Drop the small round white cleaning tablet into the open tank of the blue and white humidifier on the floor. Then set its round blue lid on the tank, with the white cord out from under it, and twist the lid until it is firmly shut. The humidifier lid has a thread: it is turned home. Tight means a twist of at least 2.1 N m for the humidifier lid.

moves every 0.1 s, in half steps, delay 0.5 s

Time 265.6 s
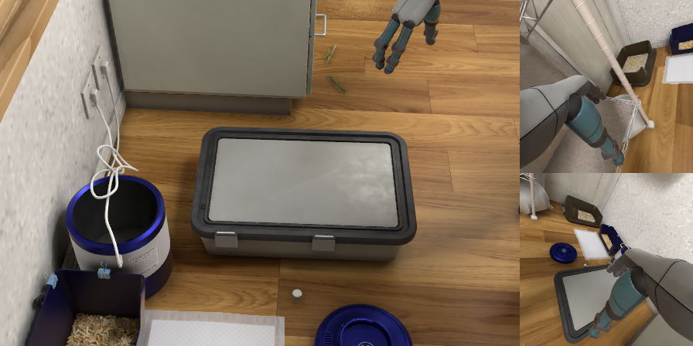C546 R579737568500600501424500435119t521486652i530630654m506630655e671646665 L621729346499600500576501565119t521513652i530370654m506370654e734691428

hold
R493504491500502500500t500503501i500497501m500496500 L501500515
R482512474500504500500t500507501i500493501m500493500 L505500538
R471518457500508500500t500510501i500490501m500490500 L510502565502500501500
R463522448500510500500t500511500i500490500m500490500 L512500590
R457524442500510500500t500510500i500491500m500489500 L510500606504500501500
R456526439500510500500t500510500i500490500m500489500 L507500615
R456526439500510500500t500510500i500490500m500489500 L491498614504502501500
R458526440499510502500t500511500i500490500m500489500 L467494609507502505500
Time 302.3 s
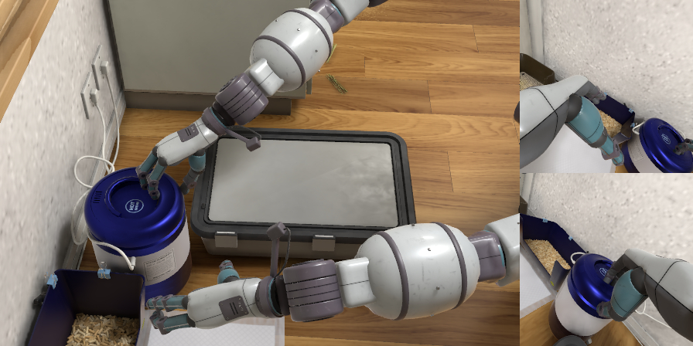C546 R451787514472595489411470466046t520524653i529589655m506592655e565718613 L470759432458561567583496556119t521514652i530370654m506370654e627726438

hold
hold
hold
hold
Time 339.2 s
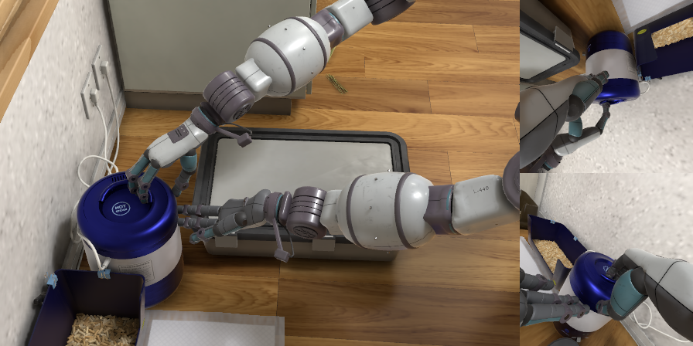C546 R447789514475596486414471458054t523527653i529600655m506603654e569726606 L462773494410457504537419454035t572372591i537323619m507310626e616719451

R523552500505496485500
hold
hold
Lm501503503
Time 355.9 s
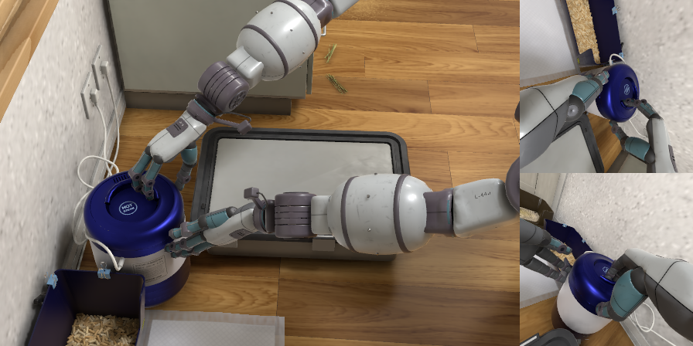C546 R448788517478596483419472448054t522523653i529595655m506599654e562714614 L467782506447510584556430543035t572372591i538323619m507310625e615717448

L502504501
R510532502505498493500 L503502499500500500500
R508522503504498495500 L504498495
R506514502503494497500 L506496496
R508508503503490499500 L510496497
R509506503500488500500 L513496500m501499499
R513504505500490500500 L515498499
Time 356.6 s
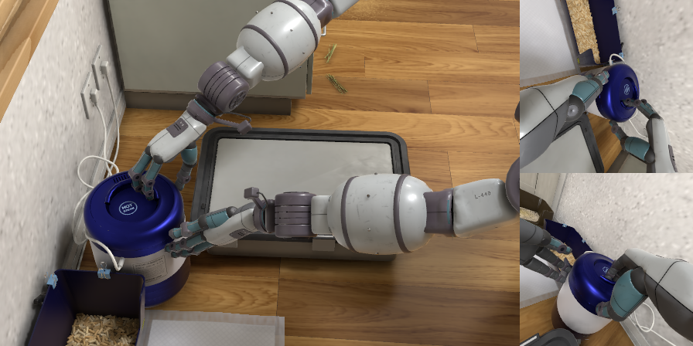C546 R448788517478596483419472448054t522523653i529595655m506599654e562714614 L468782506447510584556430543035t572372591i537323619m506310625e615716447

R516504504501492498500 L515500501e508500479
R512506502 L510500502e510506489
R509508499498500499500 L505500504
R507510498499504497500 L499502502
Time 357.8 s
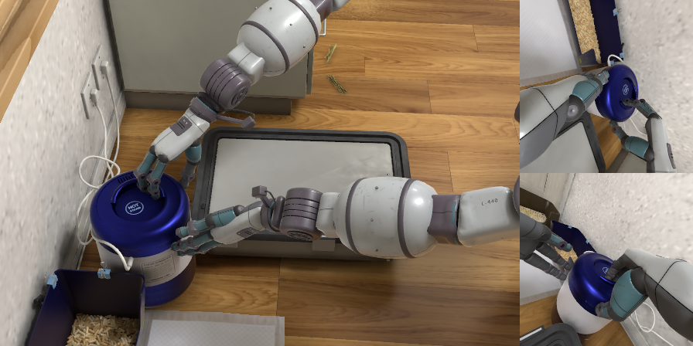C546 R451788517479596483422473444054t522522653i529594655m506598654e562711617 L471781506447510584556430543035t572372591i537323619m506311626e616715440

R515544501503500491500 L498502506
R515546501 L498504506503502499500
Lm499502503
R516546504 Lm499503503
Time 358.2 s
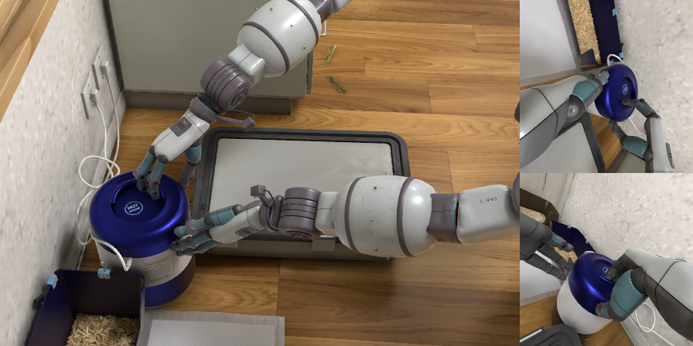C546 R450788517478596482421472445054t522522653i529595655m506598654e562712616 L470781506447509585557430543035t572372591i538322619m507309625e616716442

Li500501502
hold
L502502505i500502502m498503504
Li499500500m498503504
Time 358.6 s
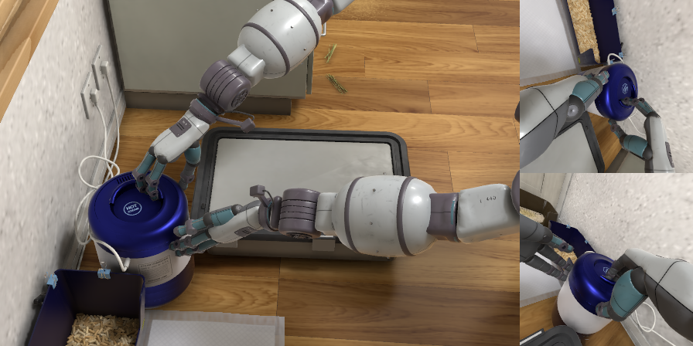C546 R450788516478596482421472445054t522523653i529595655m505599654e562713615 L470781506447509584557430543036t572372591i538322618m507309624e616716443

Lm499504504
Li499501501m499504504
Li500501500
Lm499504505
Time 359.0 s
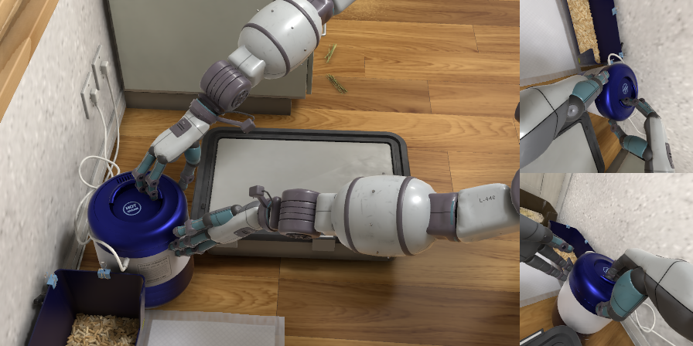C546 R450788517478596482421472446054t522523653i529596655m505599654e562713615 L470781506447509584557430543036t572372591i538322619m507309624e616716443

Li500502502
hold
R515544501506500489500 Li500503503m499504505
R513540498505500491500 L502502507502504501500i500502502m499504505
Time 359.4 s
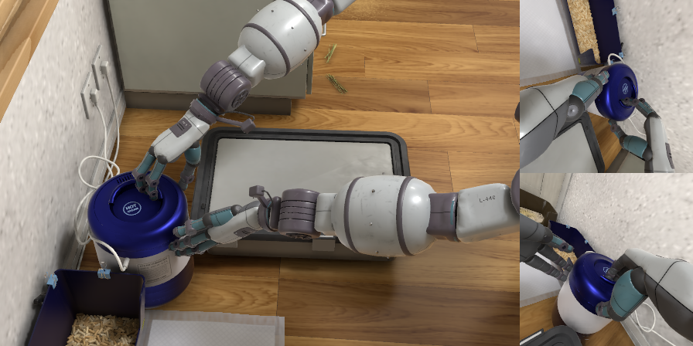C546 R450788517478596482421472446054t522523653i529596655m505599654e562713615 L470781506447509584557430543035t572372591i537322619m506310625e616716442

R512534496 L501502509504506501500i500502502
R512530496503502492500 L502500513i500501501
R512524491500502494500 L501500515506506502500m499504504
R512520490500502494500 L500500517506506502500
R513518488 L502500518508506501500i500501502
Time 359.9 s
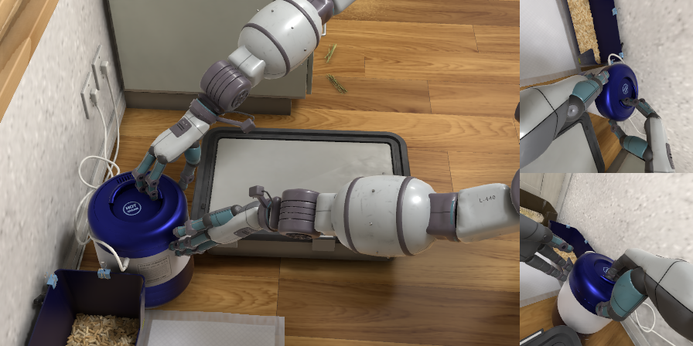C546 R450788517478596483421473446054t522523653i529596655m505599654e562713615 L470781506447510584556430543035t572372591i537323620m506310625e615715442

R514516486499500496500 L503498520508508501500m498505506
R512516485498500495500 L505498521510510502500i499502504m497506507
R512514485 L505498521i498502503m496507508
Li498502503m496508509
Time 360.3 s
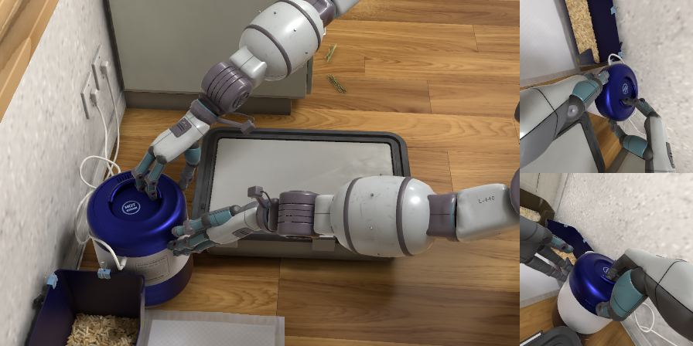C546 R450788517478596483419472448054t522523653i528595655m505599654e563715615 L469781506448509585558430543035t572372591i537323619m507309624e616717444

Lm496509510
hold
R512516483 Li498503503m495510511
Li498503503m495511512
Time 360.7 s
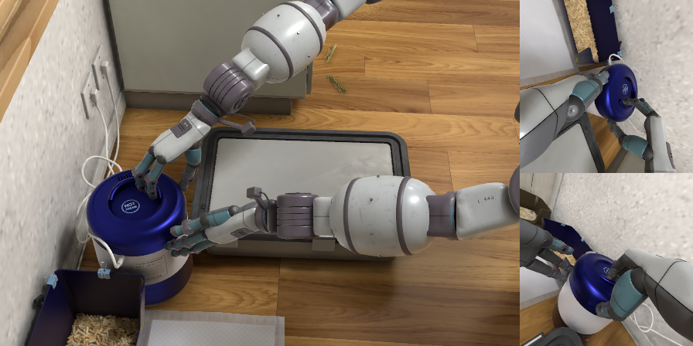C546 R450788516478596484417473451054t522522653i528595655m504598654e565717614 L469781506449508585559431542037t572372591i539321618m508308622e616718447

Lm494511512
Li498503503m494512513
Li498504503m494512513
Lm494513513
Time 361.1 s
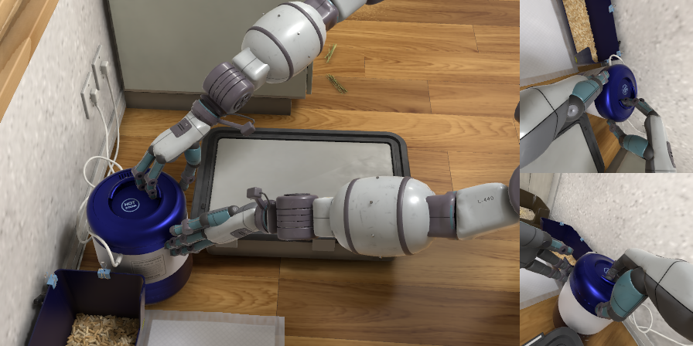C546 R450788517478596484417473451054t522522653i528594655m504597654e565717614 L468781507449508586559431542037t572372591i538321619m508308622e616719448

Li499503503m493513513
Li499502502m493513513
Li500501502m493513513
Li500502503
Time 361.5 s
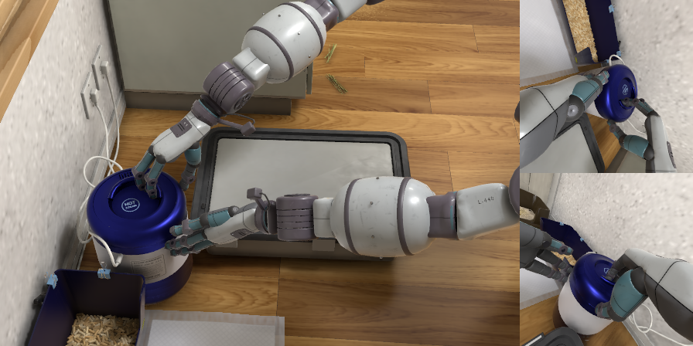C546 R450788517478596484417473451054t522521653i528594655m504597654e565717614 L469782507449508586559431542036t572372591i537322619m508308623e616719448

hold
R514518480498498495500 L506496524i500503503m493514514e503510516
R515518476496502494500 L505494527513510500500i501502503e501510522
R516518474496506494500 L504492529513512500500
R514520473496506494500 L504490531515514501500i499503504
R517522472496506492500 L501488532520512499500
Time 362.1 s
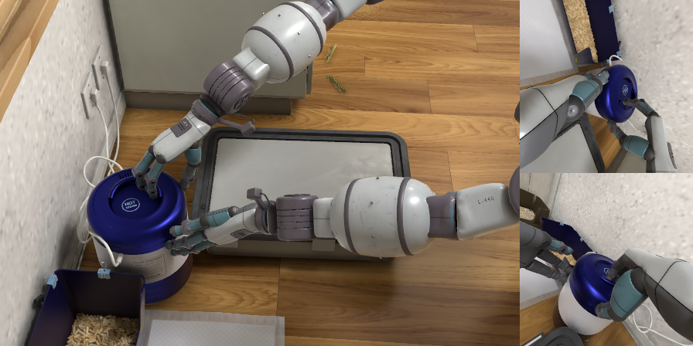C546 R450788517478596484417473451054t522521653i528594655m504597654e565717614 L468782506449508586559431542035t572372591i536324620m507309624e616719448

R517522472495508492500 L502486535522512497500m500512512e499512538
R518524468495508492500 L502486535i499507507m501513513e498510535
R518524468495506492500 L500484534525512496500i498508509m502514514e498508542
R515524471495502492500 L502484537525512496500i498508510m503515515e498512542
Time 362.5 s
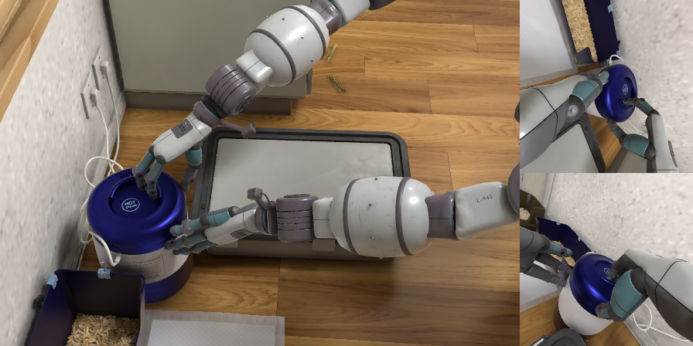C546 R450788516478596485414473456054t521521653i527593655m504597654e567721612 L469782507450509586560432542035t572372591i538321618m500311626e616718447

R514524473 L502484537i498510512m503516517
Li497510512m504517518
Lm505517518
Li496511513m506518519
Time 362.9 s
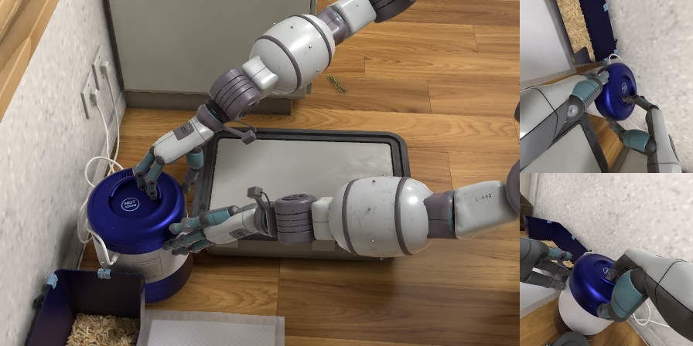C546 R451788515477596485410474465054t518520653i527592655m504597653e571727608 L469782508452509587563434542038t572372591i539318614m500309623e615717448

Li495512514m506519519
Li494513514m506519520
L502484535i494514515m506520520
Li493514515
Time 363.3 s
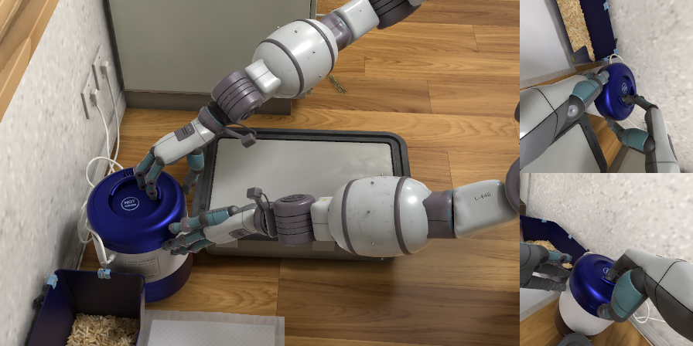C546 R451788515477596486409474469054t518520653i527592654m504597653e573729606 L469782508452508587563433541039t572372591i540318613m502307622e615717449

Lm506520519
Li493514515
Li494514515m506519517
Li497514514m505519517
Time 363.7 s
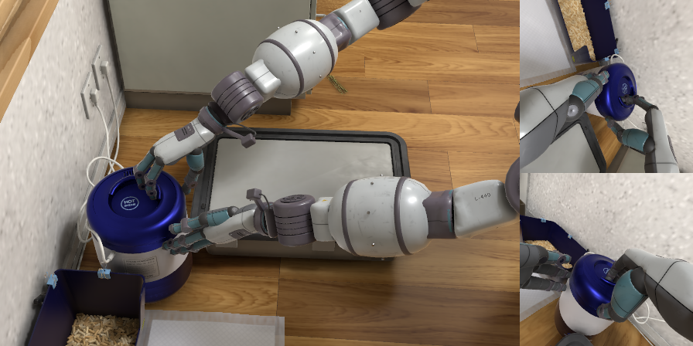C546 R451788515477596486409474469054t518520653i527592654m503597653e573729606 L469782508452508587562433540038t572372591i540319615m504308623e615718449

Li499513513m505519517
Li500512512
Li501511511
Li502511510m503517516
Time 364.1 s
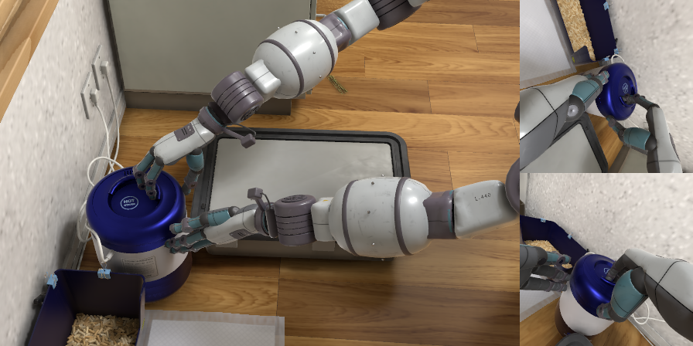C546 R451788514477596486409474469054t519520653i527593655m503597653e573729606 L469783508452509587563434541035t572372591i534322619m506310625e615718448

Li502510510
Li502510510m502517515
Li502509509m501517515
Li503509509m500516515
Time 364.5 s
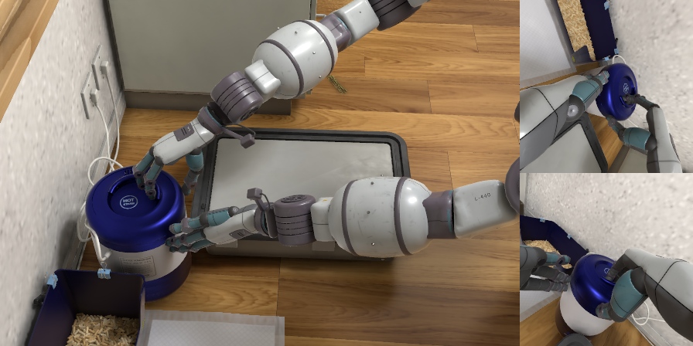C546 R451788515477596486408474470054t520520653i527593654m503596653e573729606 L469783508452508587563433541033t572372591i534324621m508311627e615718449

hold
Li503509509m499516515
Li503509509
Lm498516515
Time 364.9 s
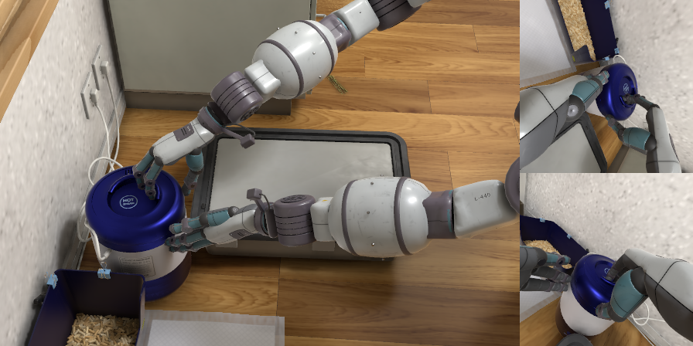C546 R451788514477596486408474470054t521520653i527593655m503596653e573730606 L469783508452508587562433540034t572372591i535324621m509311627e615718449

Li504508508
Lm497515515
hold
Lm496515515
Li504509508m496516515
Lm495516515
Li505508508
Li504509509
Lm496515514
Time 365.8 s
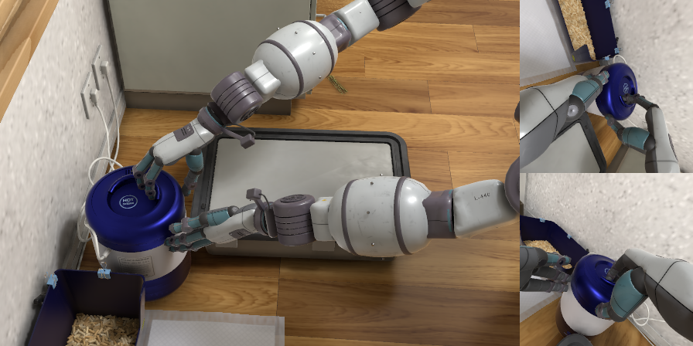C546 R451788514477596486408474470054t522520653i527593655m503596652e573730605 L469782508452508587562433540035t572372591i536323620m509310626e615718449

Li504509509
hold
L502484530
Lm497514513
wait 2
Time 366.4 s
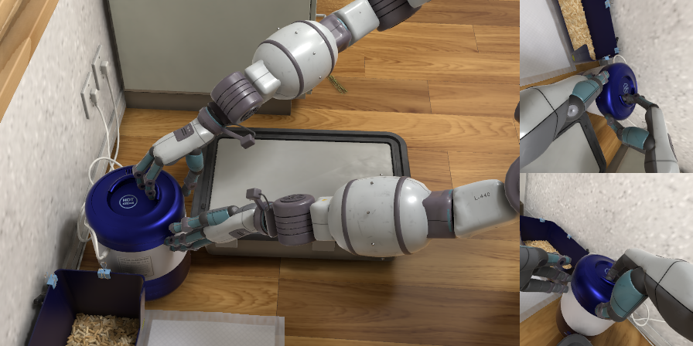C546 R451788514477596486408474470054t522520653i527593655m503596652e573730605 L469782508452507588562432540034t572372591i538323620m506311627e615718449

Lm497513513
hold
Lm497513512
Lm497513512
hold
Li503509510m498512512
hold
Li502508510m498511511
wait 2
Li501512513
Li501513513m499511511
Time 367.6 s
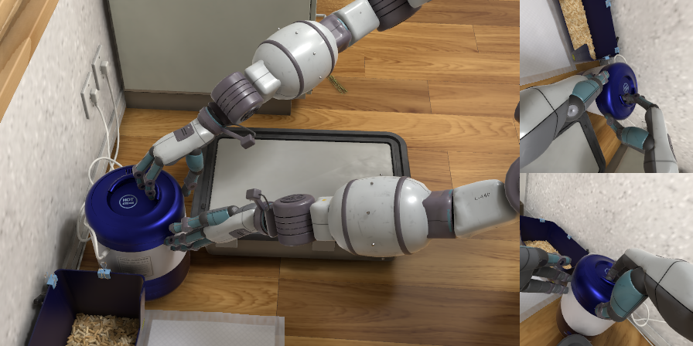C546 R451788514477596486408473470054t522520653i527593655m503596652e573730605 L469782508452507588562432539035t572372591i538323619m506311627e615718449

Li501509509
Li500513512
Li500510509
Li500508507m500510510
Li500508508
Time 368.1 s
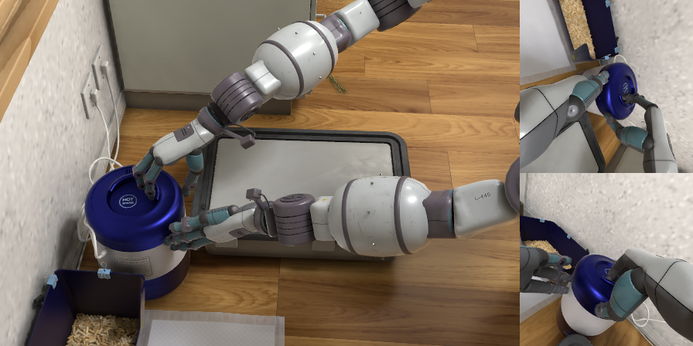C546 R451788514477596486408474470053t523521653i527593655m503596652e573730605 L469782508452506587562432539035t572372591i539322620m505311626e615718449

Lm500510510
Li500509510m500510510
Li500509509
hold
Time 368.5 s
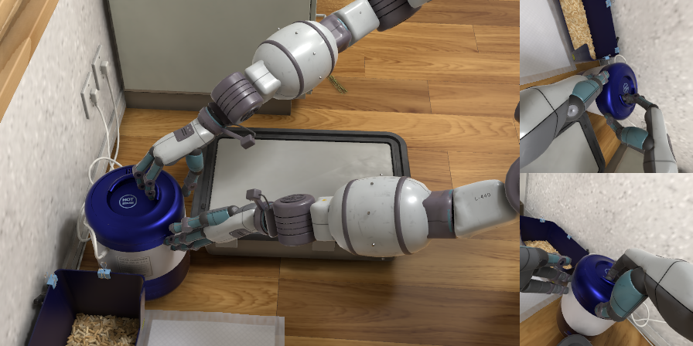C546 R451788514477596486408473470053t523521653i527593655m503596652e573730605 L469782508452506587562432539034t572372591i539323620m505312627e615718449

hold
Li499509510m500510510
Li499510511
Lm501510511
Li499510510
hold
Li498510510m501510510
Lm501509510
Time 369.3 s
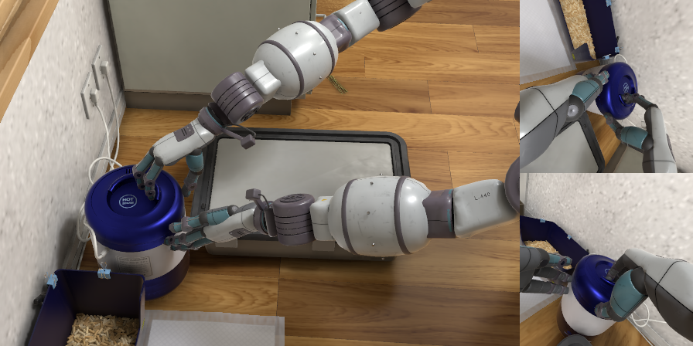C546 R451788514477596486409473470053t523521653i527593655m503596652e573730605 L469782509452506588562431539035t572372591i539322619m506310626e615718449

Li498509510
hold
Lm501508509
Li498510511m501509509
hold
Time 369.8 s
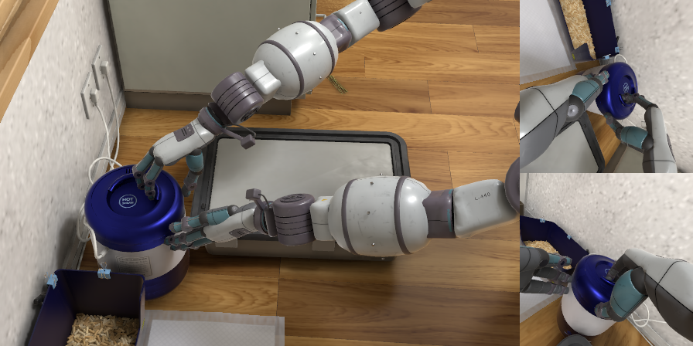C546 R451788514476596486409473470053t523521653i527593655m503596652e573730605 L469782509452506588562431539035t572372591i538323619m506310626e615718449

Li498510510
Li498510510m501510509
Lm501511510
hold
Li498510510m501512511
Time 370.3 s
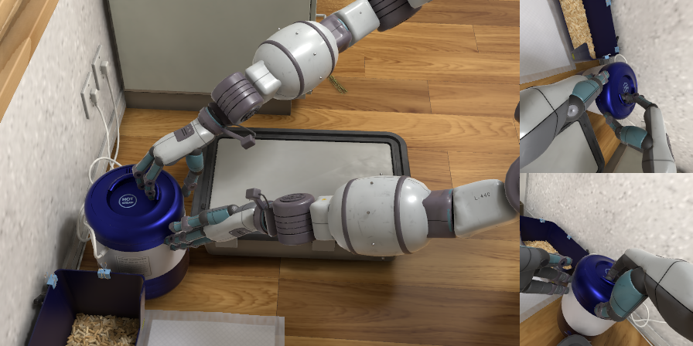C546 R451788514476596486409473470053t523521654i527593655m503596652e573730605 L469781509452506588562431538036t572372591i538322619m506310625e615718449

Lm501510510
hold
Lm501509510
hold
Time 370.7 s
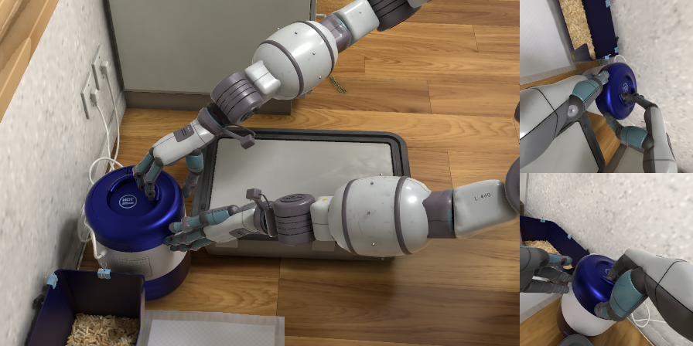C546 R451788514477596486408474470053t524521653i527594655m503595652e572730605 L469782508452506587562432539035t572372591i538323619m506310625e615718449

Li497510510m501510511
Lm501511512
hold
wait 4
Li499509509
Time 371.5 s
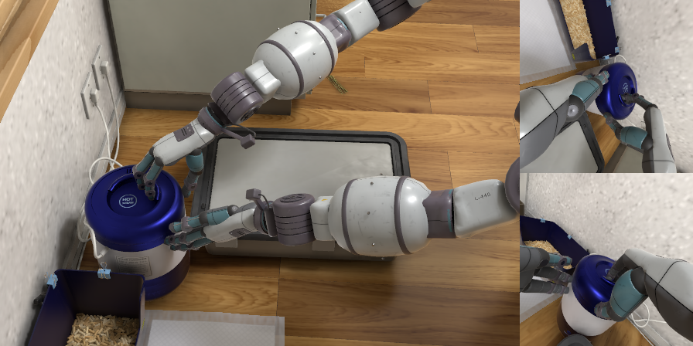C546 R451788514477596486409473470053t524521653i527594655m503595652e573730605 L469782509452506587562431539035t572372591i537323620m506311626e615718449

Lm502510511
hold
Li499508509m501510510
Lm501511511
Lm501511510
Lm501510510
Li499508508m500510510
hold
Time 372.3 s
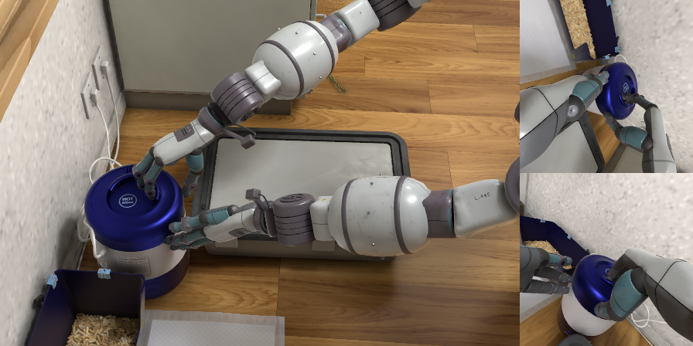C546 R451788514477596486409473470053t524521653i527594655m503595652e573730605 L469782509452506588562431538035t572372591i537323620m507310626e615718449

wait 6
Li499507508
Lm499510510
hold
Li499507507
hold
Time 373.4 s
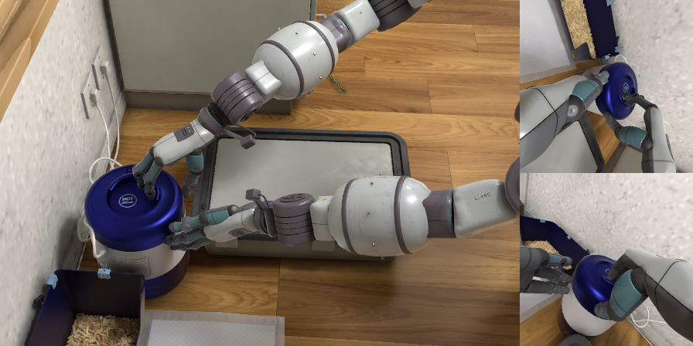C546 R451788514476596486409473470053t524521653i527594655m503595652e573730605 L469781509452506587561431538035t572372591i537323620m507310626e615718450

Lm500510511
hold
Li499508508
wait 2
Lm499511511
hold
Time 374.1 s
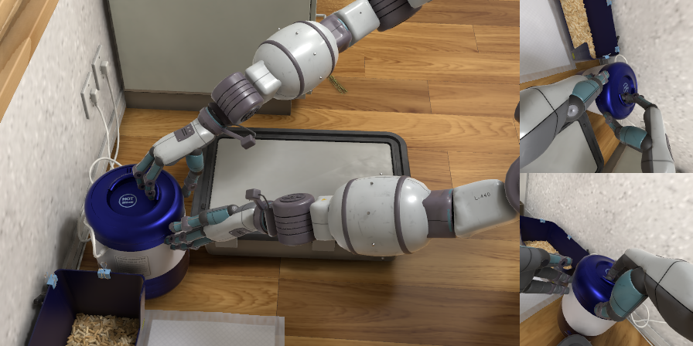C546 R451788514476596486409473470053t524521654i527594655m503595652e573730605 L469781509452505587561431538035t572372591i537322619m506310625e615718450

hold
hold
hold
hold
Li500507508
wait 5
Lm499511510
hold
hold
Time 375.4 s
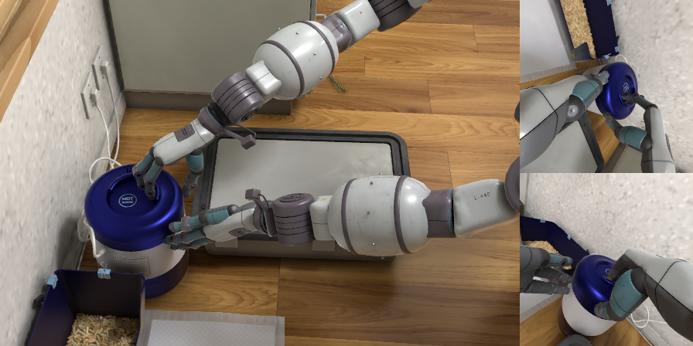C546 R451788514476596486409473470053t524521654i527594655m503595652e573730605 L469781509452505588561431538035t572372591i537323619m506310626e615718450

R514520484498496495500 L499490521510506497500m499512512
R510514491499500497500 L497490514506500494500m500510511
R506510494500500500500 L497492509504496495500
R503506499500500500500 L500494506499496496500
R501504504500496500500 L501494503499498497500i500504504m500506506
R499504508498486499500 L501492498m500505505
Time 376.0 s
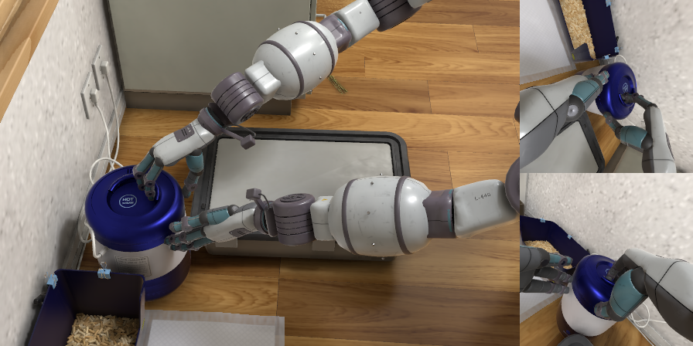C546 R451788514477596486408474470053t525521653i527594655m503595652e573730605 L469782509452506587562432539034t572372591i537323620m506311625e615717449

R496506511498476499500 L502494494i501501501m502504504
R491506512498470499500 L499496491i501499499
R490506511498468499500 L497498490i501494494m503500500
R487506512498466499500m501488498 L495500490i500493492m503498498
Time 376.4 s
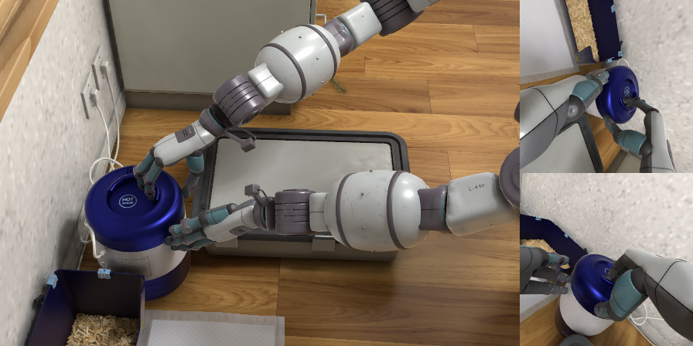C546 R451788514476596488408473473053t524521653i528594655m506595653e574732604 L467782508446511584556430545028t572372591i537329626m505318633e609708444

R486508510498466499500 L494500487m502496496
R483508506496468499500t491544487m501491499 L497502490m500491491
R487508502496472499500 L496502492i500499499m499492491
R491508501498478499500t490544487e451430501 L496502492m499494494
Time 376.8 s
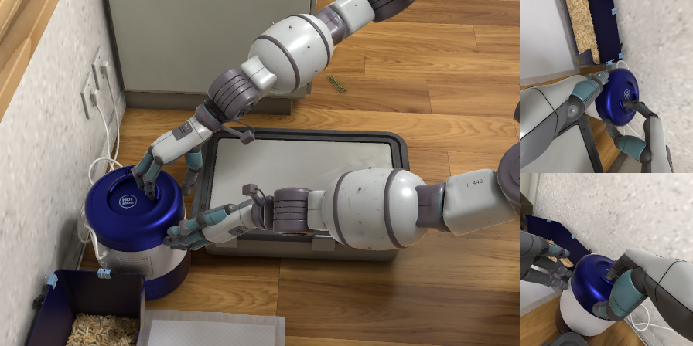C546 R449788516478596485413474459052t530520654i528593655m505592652e566720611 L467782506447510584556429544026t572372591i537330627m505321637e611711445

R496506501498486499500e467452498
Rt489544487
hold
Rt489544487
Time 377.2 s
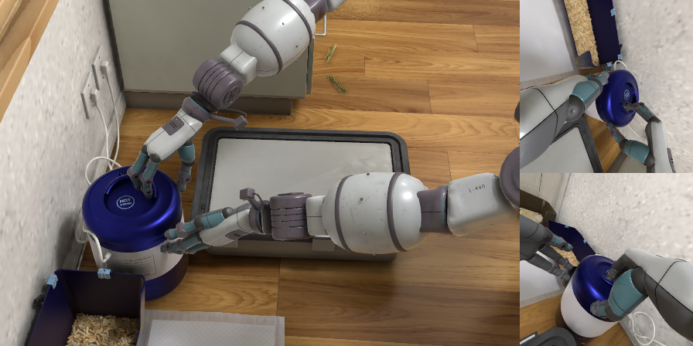C546 R447788517481596481422473444051t533520654i528593655m505591652e558708615 L466781504447510584556430543031t572372591i537323620m507316632e612712447

hold
hold
hold
L500498500
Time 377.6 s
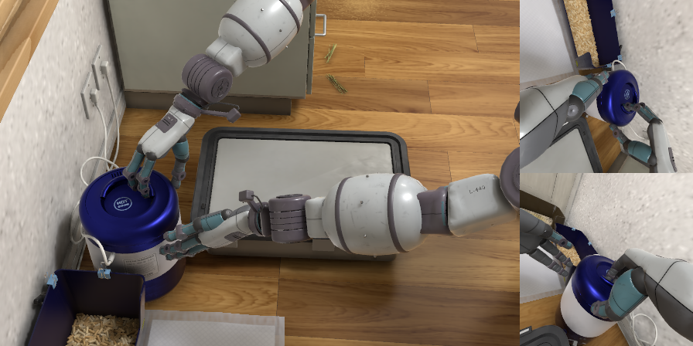C546 R444788518482596480426473438052t531520654i528593655m505591652e551699615 L465781503447509584556430543035t572372591i537323619m506310626e612713447

hold
hold
Rt493543487m501487498
hold
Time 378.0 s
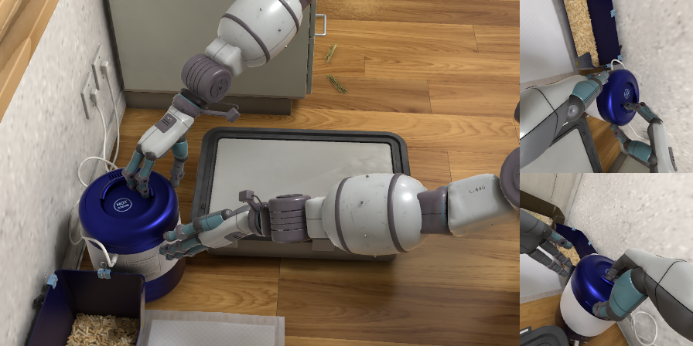C546 R444788518483596479426473438052t527520654i528593655m505593653e551699615 L465781503447509584556430543035t572372591i537323619m506310626e612713447

R508508496 L498500499
R508518495499498497500 L491500501500506500500
R510528491499500496500 L489502507500512500500
R512538490500502494500 L495506515502510501500
R516548487501504492500t501544487 L497504514504508501500
R519556483502506490500 L499504515506506502500
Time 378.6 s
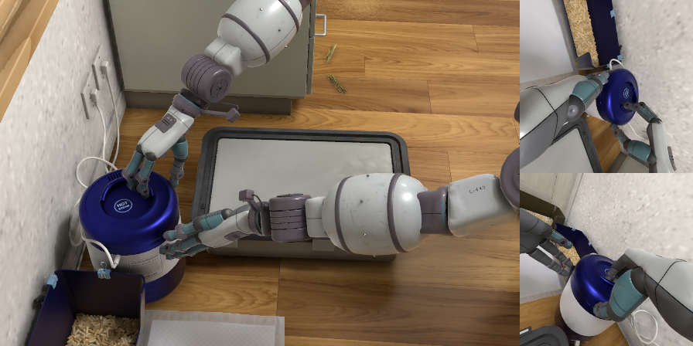C546 R444788518483596479426473438053t526520654i528593655m505593653e551699615 L465781503447509584556430543035t572372591i537323619m506310626e612712446

R521562482503508486500 L497500520508506501500
R525564479504508484500 L497500525508508501500
R526566480504506484500 L499500527508510501500i499504505m498505505
R528566482504502484500 Li499505506m498507508
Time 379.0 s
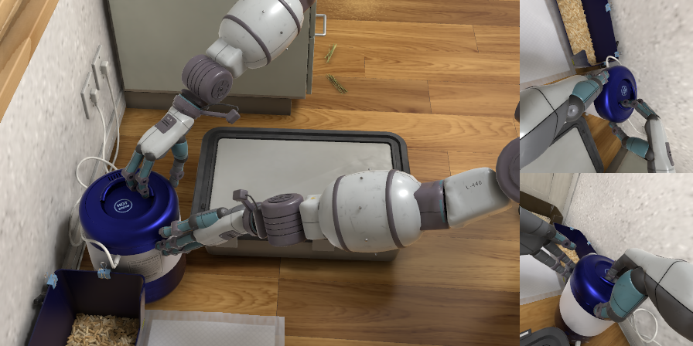C546 R444788518483596479424474440053t524519653i528592654m506593652e552701614 L464780505452509587559430540035t572372591i537323619m506310626e611713454

Lm497508510
Lm497510512
R527566484 Li497509511m496511513
Li497510512m496512514
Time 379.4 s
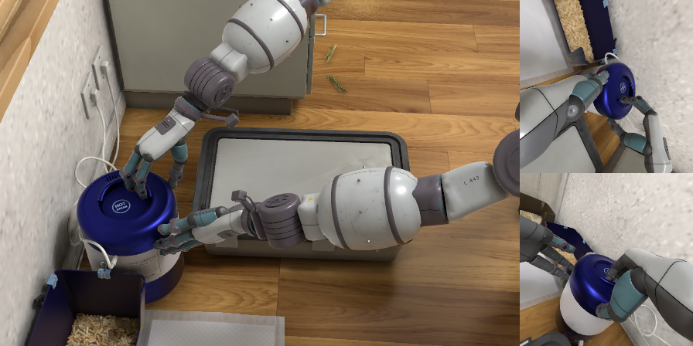C546 R444788517483596480420474446054t520520653i528592654m505595652e554706613 L464779506454507588561430537039t572372591i538319614m508305619e610713458

Li497508510m496512514
Li497509510m497513514
R526562488505496485500 L506498517509508499500i497510511m497513515
R521558490504496489500 L507500509507506498500i497510511m497514515
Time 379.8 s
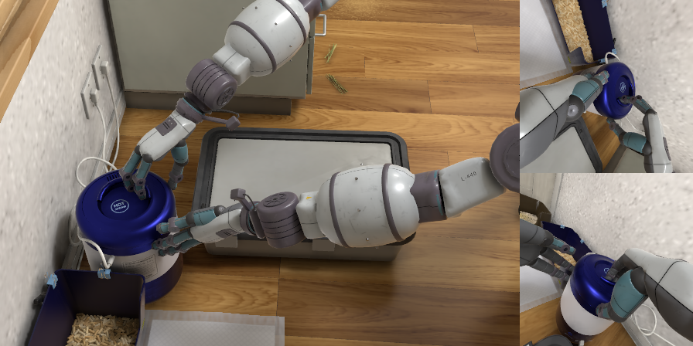C546 R444788516482596480418474449053t520521653i528593654m505597652e556708612 L463780506453507588561431538040t572372591i539318613m508304618e609712460

R517550494503496491500 L506502500505504498500i498509510m498511512e504500478
R514538497501496492500 L506502496505504498500i499508509m499511511
R511526498500496494500 L505502491503502499500m501506506
R508514501 L504504489i500504504m502503503
